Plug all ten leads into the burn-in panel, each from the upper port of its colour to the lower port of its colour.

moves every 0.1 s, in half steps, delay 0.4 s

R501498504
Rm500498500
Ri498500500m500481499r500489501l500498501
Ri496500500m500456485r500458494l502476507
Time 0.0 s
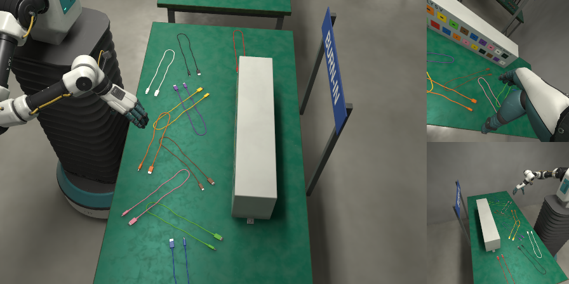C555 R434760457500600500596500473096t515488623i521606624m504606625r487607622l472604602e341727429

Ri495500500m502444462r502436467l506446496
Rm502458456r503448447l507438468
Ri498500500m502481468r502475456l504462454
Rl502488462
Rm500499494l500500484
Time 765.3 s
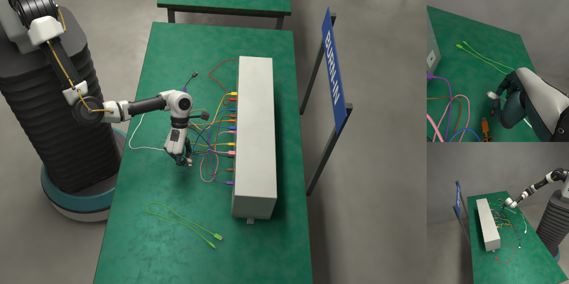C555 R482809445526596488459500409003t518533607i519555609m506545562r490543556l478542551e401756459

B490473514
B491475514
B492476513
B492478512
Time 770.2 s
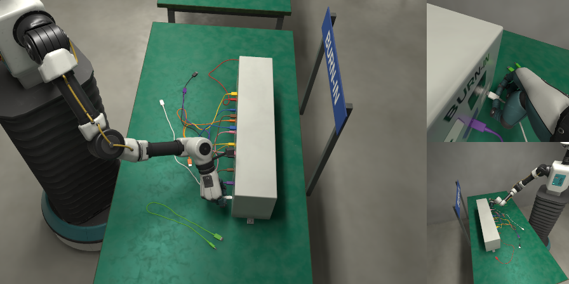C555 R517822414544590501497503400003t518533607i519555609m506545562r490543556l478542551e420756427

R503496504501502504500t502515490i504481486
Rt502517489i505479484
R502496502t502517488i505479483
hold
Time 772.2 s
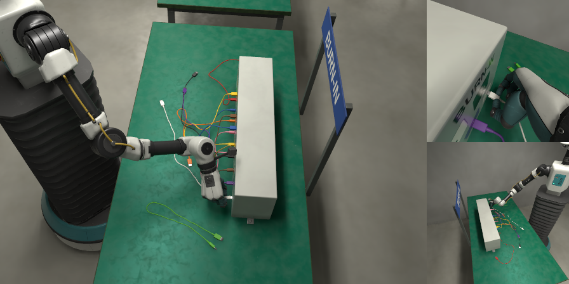C555 R518822414541591500496502400003t517533607i519555609m506545562r490543556l478542551e421756428

R503490504500500514500
R502490502494498515500
R504492501500494516500
R504492499510494515500
R504492501504496514500
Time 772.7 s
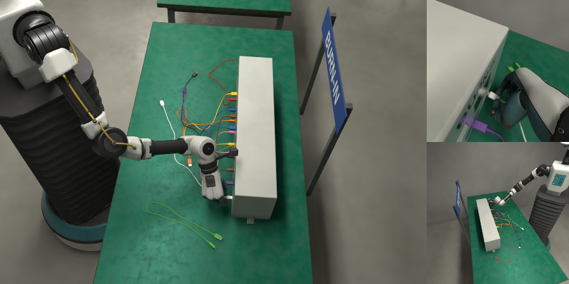C555 R518822414538592502495504400003t517533607i519555609m506545562r490543556l478542551e423755428

R505490503492498513500
R505492505498498514500
R505492503510500511500
R504494501507500503500
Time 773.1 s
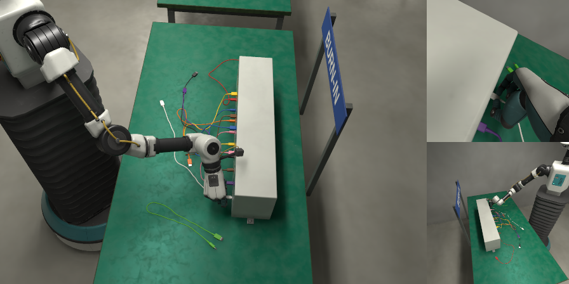C555 R518821414528596505498505400003t517533607i519555609m506545562r490543556l478542551e426754429

R504496501497500494500
hold
hold
hold
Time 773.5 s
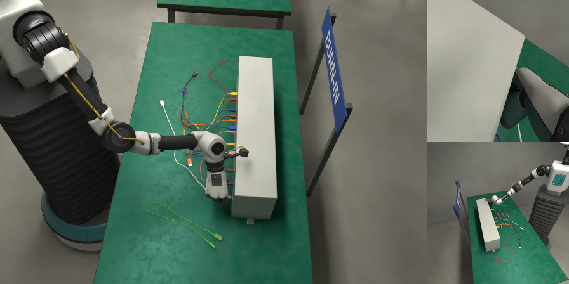C555 R518821414519598506498506400003t517533607i518555609m506545562r490543556l478542551e429753432

R504494501504494501500
R506494501507490505500
R506492501497494509500
R505492505489502510500
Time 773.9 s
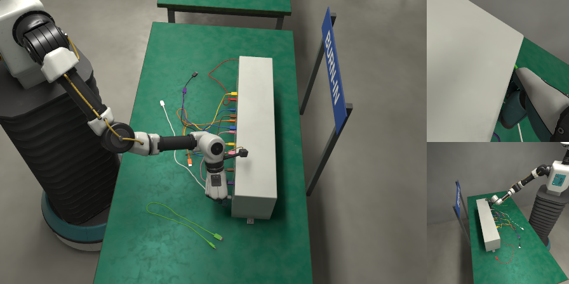C555 R518821414522598505498505400003t517533607i518555609m506545562r490543556l478542551e428753432

R505494509496512503500
R504496510507516493500
R503498506500508486500
R505500503487498482500
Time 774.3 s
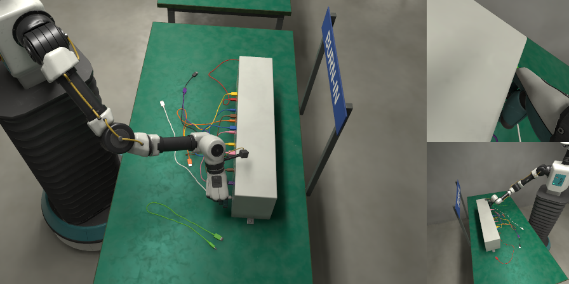C555 R518821413519598508501508400003t517533607i518555609m506545562r490543556l478542551e429752431

R504500501496490486500
R506496499509486495500
R506492499509492503500
R507492503499502508500
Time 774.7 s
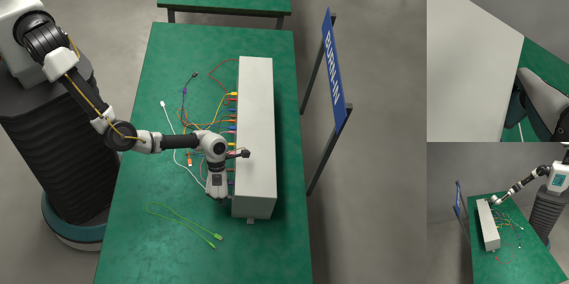C555 R518821414520598505494507400003t517533607i518556609m506545562r490543556l478542551e429753433

R505492507
R505494507497502505500
hold
R505494503
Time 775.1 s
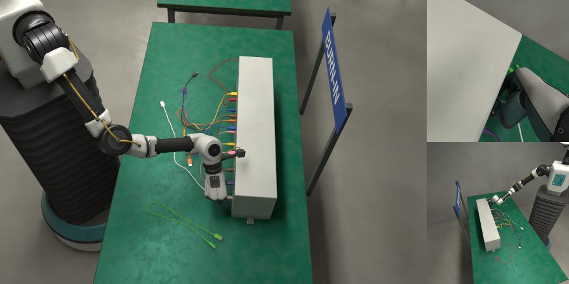C555 R518821413525597506500507400002t516533607i518556609m506545562r490543556l478542551e427753429

hold
hold
R505492503505496503500
R507492503507494507500
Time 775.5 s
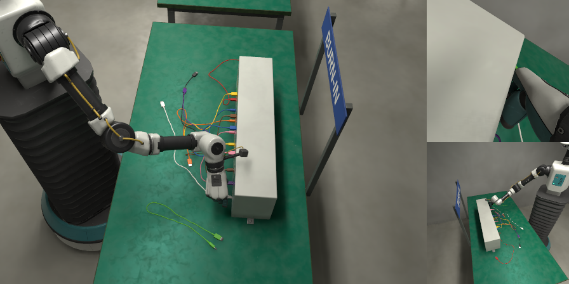C555 R518821414522598504498504400002t517533607i518556609m506545562r490543556l478542551e429753432

R507492503499502504500
R507494507488510500500t503517488i505479484
R505496507495506491500
R507498505506498485500
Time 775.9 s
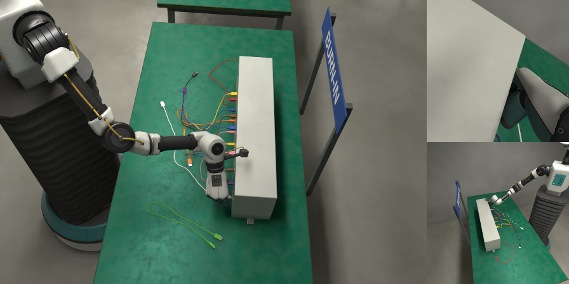C555 R518821414520598506499506400002t517533607i518556609m506545562r490543556l478542551e429753432

R506496501505494491500
R509492503496494503500
hold
R507492505500500502500
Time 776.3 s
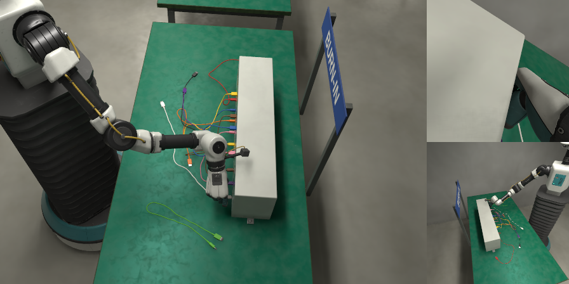C555 R518821414522598503496504400002t517533607i518556610m506545562r490543556l478542551e430754434

R507494505
hold
hold
hold
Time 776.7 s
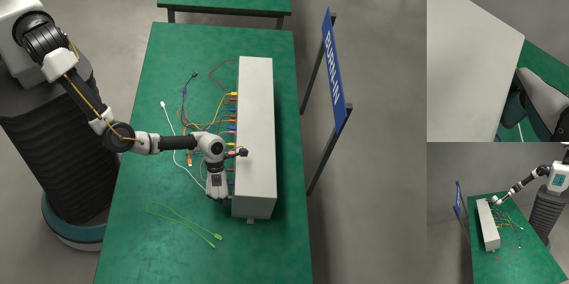C555 R518821414522598503499503400002t517533607i518556610m506545562r490543556l478542551e429754433

R505494503
R501496504
R498496502
R496496503
hold
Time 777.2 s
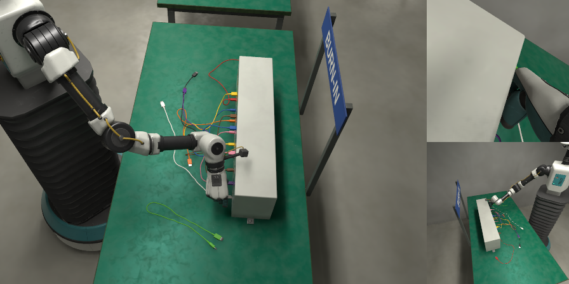C555 R518821414522598504498505400002t517533607i518556610m506545562r490543556l478542551e429753432

Rt503516489i505480485
Rt503511492i504484488m500500499l500500499
R498496500t502507495i503488492r500501499
Rt501507494i503487491
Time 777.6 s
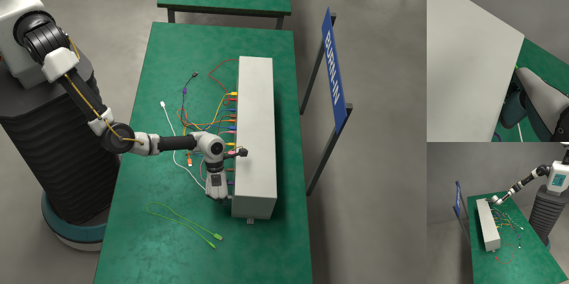C555 R518821414522597504499505400003t517533607i519555610m506545562r490543556l478542551e428753431

Rt500509493i503486490
Rt501511492i504484489m500500501r500500501l501500501
Rt501514490i504482487
R503494504500502502500t501516489i504481485
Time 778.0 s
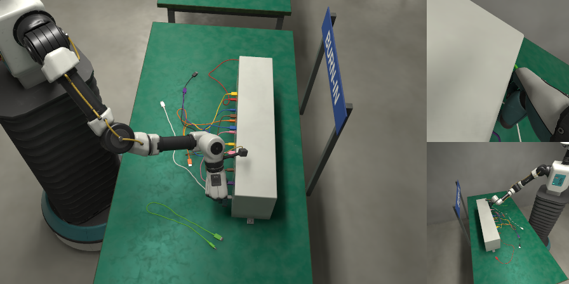C555 R518821414522597504499505400003t519533608i518555609m506545562r490543555l478542550e428753431

R507494503501500506500t502518488i505479484
R509492503505496507500
R510490502507494505500
R511492504496504501500
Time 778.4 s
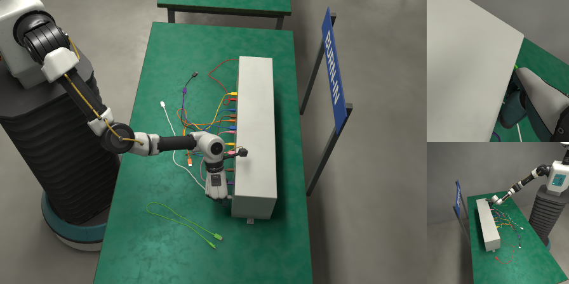C555 R518821414522597504498505400003t519533607i519555609m506545562r490543556l478542551e428753431

R509494507487512496500
R503500508496508488500
R501500504508500485500
R502496502503490491500
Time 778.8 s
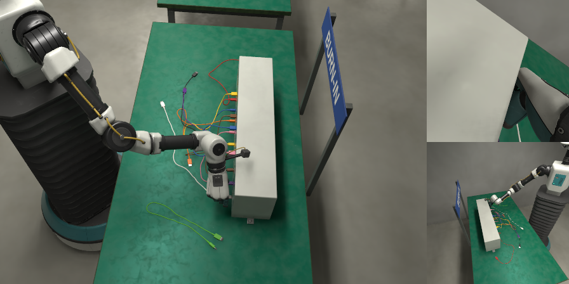C555 R518820414518598507500507400003t519533608i519555609m506545562r490543556l478542551e430752432

R502494502492488501500
R503494504495494507500t500518486
R503494506503504506500
hold
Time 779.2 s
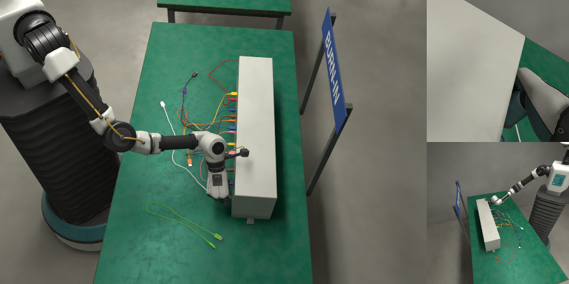C555 R519821414524597504496505400003t520532608i519554609m506545562r490543556l478542551e429753433

R503496506
R503496506500500500500
hold
hold
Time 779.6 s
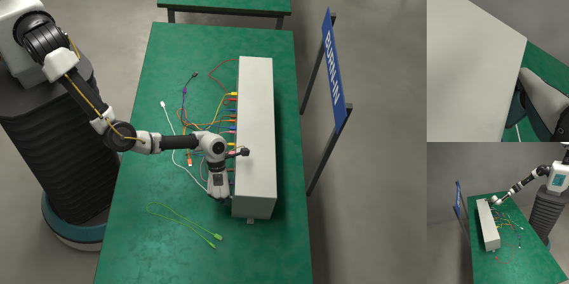C555 R519820414521598504498504400003t520532608i519554609m506545562r490543556l478542551e429753433

R501496504
R498498502500500498500
R496498501
R494498501
Rt499516487i504482486
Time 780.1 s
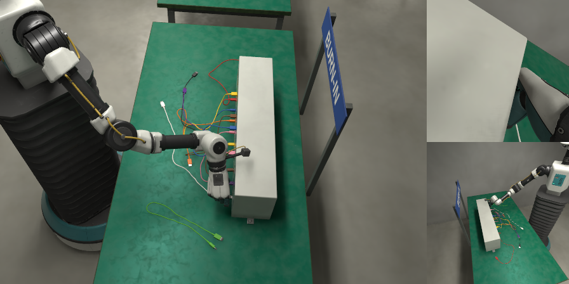C555 R519820414521598504498504400003t520533608i519555609m506545562r490543556l478542551e430753434

Rt498512490i503486490m500500499r500500499l500500499
hold
Rt498514489i503484489
Rt499516488i504482488m500500501
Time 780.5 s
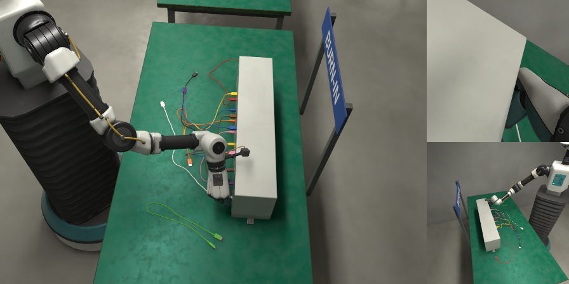C555 R519820414522597504498504400003t520533608i519554609m506545562r490543556l478542551e429753433

Rt499518486i504480485l500500501
R498496502
R500496502t499514490i503485490
Rt500504498i501495498l500500499
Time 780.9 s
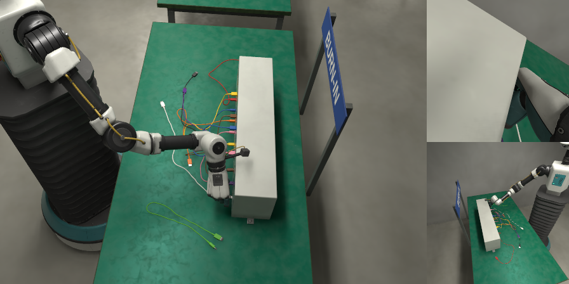C555 R519821414522598504498504400003t520533608i519555609m506545562r490543555l478542550e429753433

Rt500498500i500501500m500500499
Rt500496500i499503500
Rt500494500i499507500m500499500r500500501l501500501
Rt499494499i499510499m500499505r500499502l501499503
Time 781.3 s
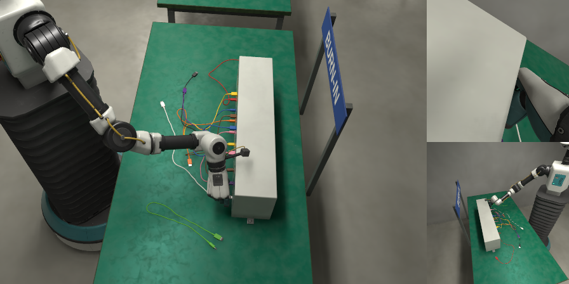C555 R519821414522598504498504400003t519533608i519555609m506545563r490543555l478542551e429753433

Rt498500499i499507499m500498508r500498506l501498506
Rm500499509r500496505l500498504
R496498501500500498500t499504499m500500506r500498506l501498505
R488500502497502492500m500500504r500500504l501499504
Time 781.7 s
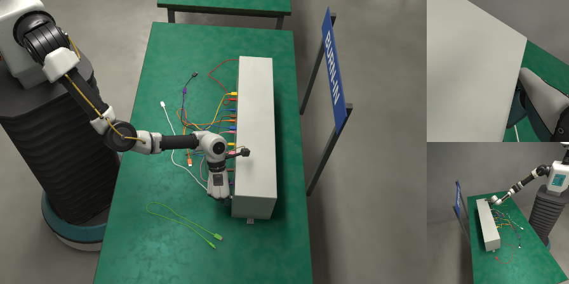C555 R519821414522598504498504400008t519529608i518557609m506545562r490543555l478542550e430753433

R480500503494504489500r500501503
R479502505492504487500m500500502r500500502
R481500505494504489500r500500502l500500501
hold
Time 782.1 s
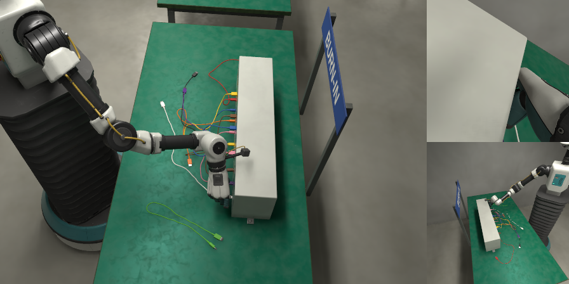C555 R519821414522597504498504400010t518529607i517564608m506543571r490540561l478540556e429753433

hold
hold
hold
hold
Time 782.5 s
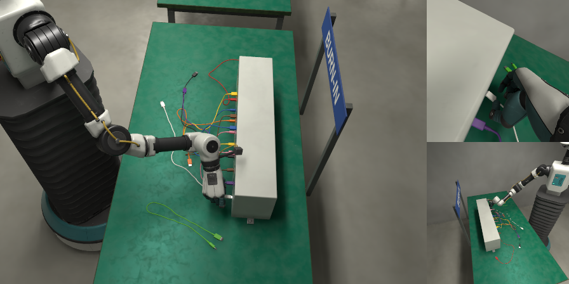C555 R516822415530595499495501400009t518530606i517565608m506543574r490540565l479539559e424755430

hold
R498496500
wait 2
R500496500498502498500
R498496502497508494500
R497498507498516490500
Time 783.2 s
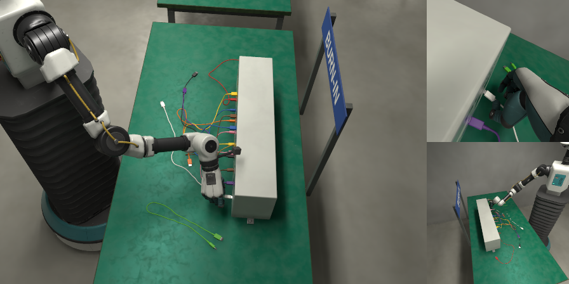C555 R516821414531595499495500400009t518530606i517565608m506543574r490540566l479539559e424755430

R495498509498524486500
R495498509497528482500
R495498509496526484500
R497496507496518488500
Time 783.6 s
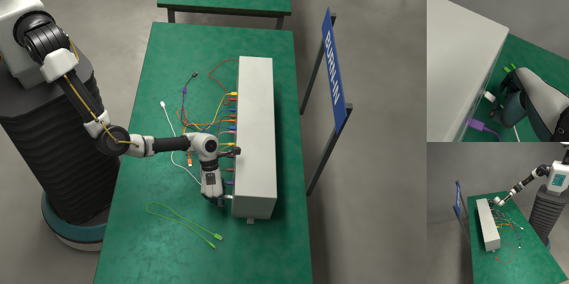C555 R516821414533594497491500400009t518530606i517565608m506543574r490540566l479539559e424756431

R497496505499510494500
hold
hold
hold
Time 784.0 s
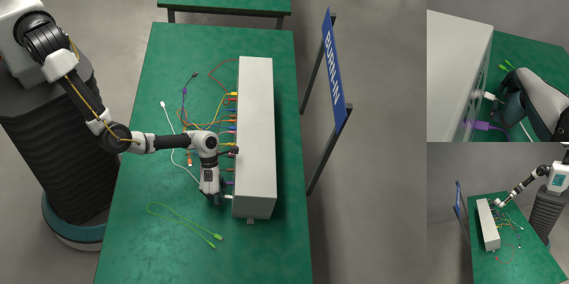C555 R516822415541590488474500403009t518530606i517565608m506543574r490540566l479539559e424758435

R498500500
R498504500t500504500i501495500
hold
Rt500504500i501495500
Ri500495500
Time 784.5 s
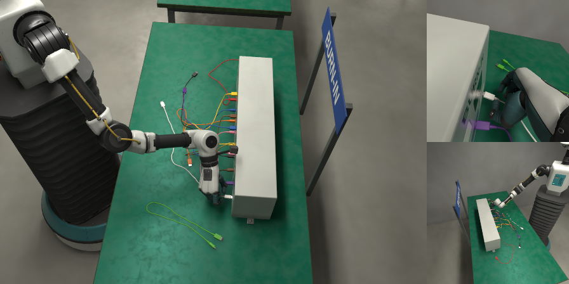C555 R516821416543590487471500404009t518530606i517565608m506543574r490540566l479539559e424759437

Ri500495500
Rt500502500i500495500
Rt500503500i501494500
Rt500503500
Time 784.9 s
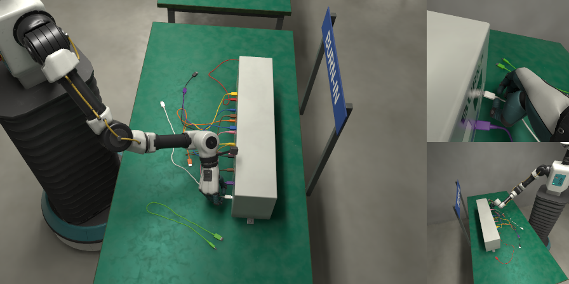C555 R516822415543590487471500404003t518534607i518560608m506543574r490540566l479539559e425759437

Rt500503498i501496497
Rt501508494i502492493m500500497r500500498l500500498
R500496502r500500497l501500497
Rt501509496i501492496m500500497
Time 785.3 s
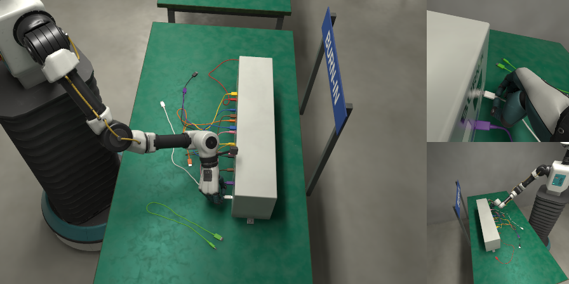C555 R516822415543590487471500404000t517535607i519554609m506543574r490540566l479539559e425759437

Ri500492497m500500497r500500497l501501497
Rt501509496i500492496m500500497r500500497
Rt502511494i502490494m500500497l500500498
Rt502512494m500500497r500501498l500501498
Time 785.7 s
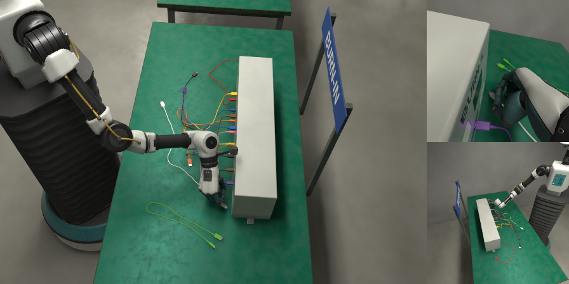C555 R516822415543590487471500404000t518539604i521550605m506543571r490540564l479539557e425759437

Rt502510495i501493495m500500499l500500499
Rt501500499i500504499m500500502r500500502l500500502
Rt500487502i498518501m500498504r500499505l500499504
Rt499483501i497523501m500498504l500499503
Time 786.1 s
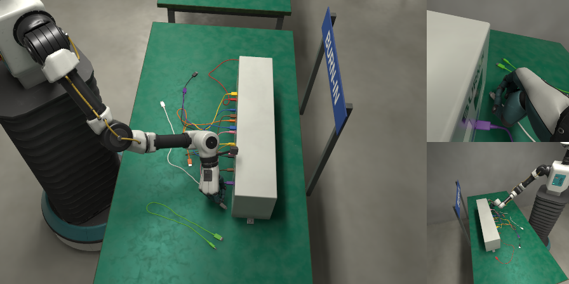C555 R516822415543590487471500404000t517539605i520549606m506544568r490540561l479540555e425759437

Rt499484502m500499503r500500504
Rt500490501m500502504l500500502
Rt500495500
Ri500499500
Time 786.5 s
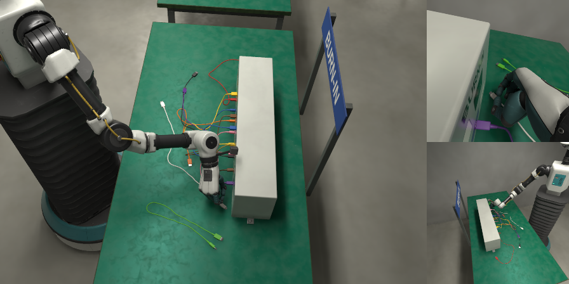C555 R516822415543590487471500404002t517534606i519560607m507542570r490540563l479539557e425759437

R498498500500496498500i500499500
R497502496500488498500
R495508491499480496500
R492512485499472496500t501500500
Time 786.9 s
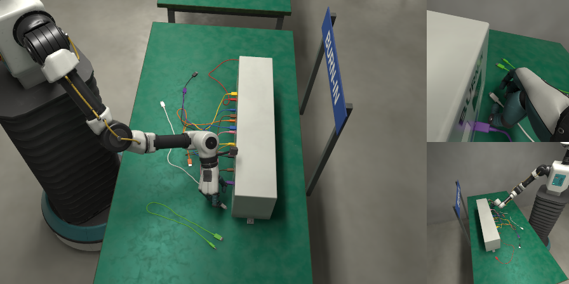C555 R515823415542590487471500404021t516523607i517573607m507544574r490540566l478539559e424759437

R490512485499470494500t500501500
R490508487499476496500
R493504493500486498500
hold
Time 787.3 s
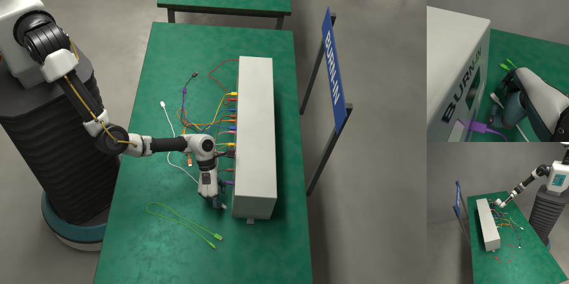C555 R515824414545589492481500402023t516521607i517572607m507544574r490540566l478539559e422759434

R500498502500498498500
hold
hold
R508512499
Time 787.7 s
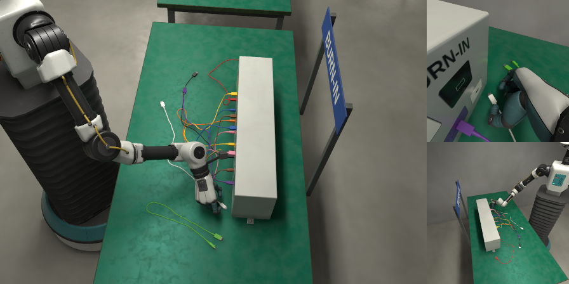C555 R514826412548588498496500400022t517521607i517572607m507544574r490540566l478539559e416758427

R517526495
R516532498
R506526501
R500514502
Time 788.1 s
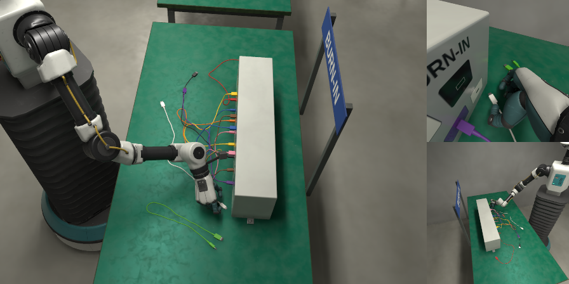C555 R514827412548587498496500400022t516521607i517572607m507544574r490540566l478539559e416757426

R496504503
hold
hold
R498500502t500504501i500496501
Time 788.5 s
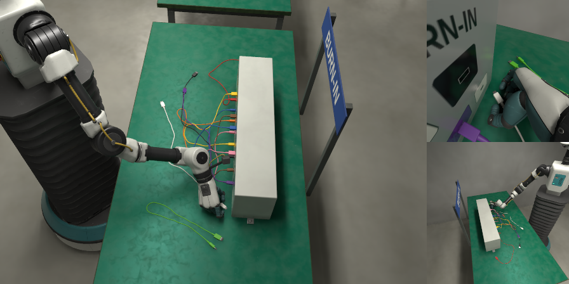C555 R517833411548588498496500400022t517522606i517572607m507544574r490540566l478539559e419760434

R496498503
R484498502t500504500i500495500
R472498502t500503500i501495500
R466498501i501495500
R464496502t499502500i500495500
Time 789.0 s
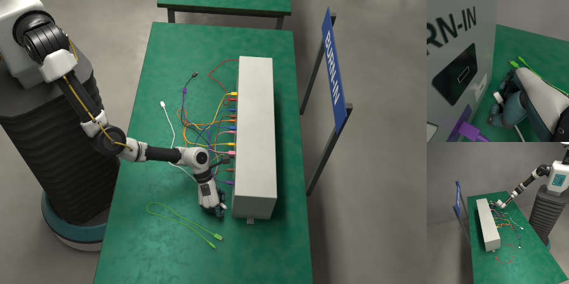C555 R517833411549587498496500400021t517522606i517572607m507544574r490540566l478539559e420760434

R464496504t499502500i500495500
R470496503t499503500i500495500
R482496503t500504500i501495500
Rt500504500i501495500
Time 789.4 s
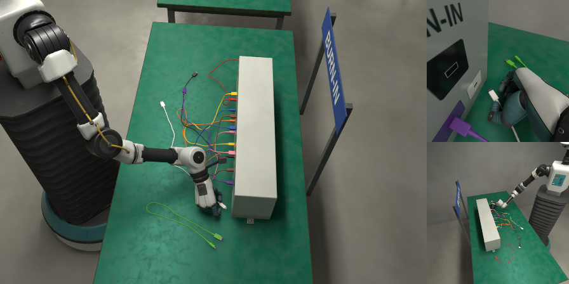C555 R513833412548587498496500400013t518527606i518565608m507544574r490540566l478539559e416760430

R498498502t500504500i501495500
Rt500504500i500495500
Rt500504500i499500500
Rt500504500i500501500
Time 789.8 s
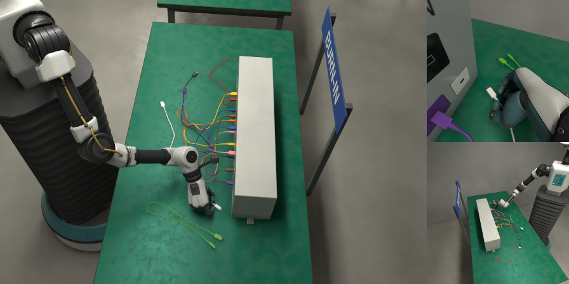C555 R507833412548587498496500400007t517530606i518559608m507544574r490540566l478539559e411759426

Rt500504500
Rt500502498i501495498m500500499r500500499
R500498502m500500497r500500497l501500498
Rt500501498i501494498
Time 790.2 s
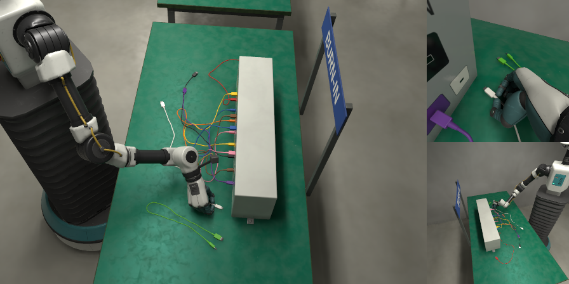C555 R507833412548587498496500400000t518534607i519554608m507544574r490540566l478539559e411759426

Rt500502499m500500497r500500497l501500497
Rt500504499i500496498m500500497r500500497
Ri501495497m500500497l500500498
R494498501t501506498i501494497m500500497r499500497l500501498
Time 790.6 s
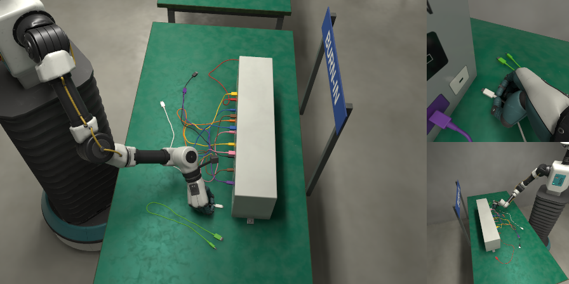C555 R507833412548588498496500400000t518537606i519554608m507544574r490540566l478539559e411759426

R484498502t501506497m500500497
R476498502t501507497i501493496m500500497r500501498l500501498
R474498502t500508496i501492495
R478498503t500504498i501496498
